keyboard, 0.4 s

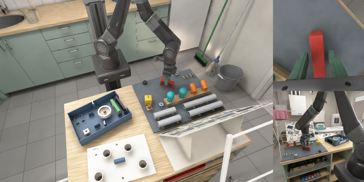R 160 742 743, 0 100 0, 40 0 92, 38. Base. Camera 800, -4 74 67, 100 5 0

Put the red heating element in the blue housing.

> a1 f9
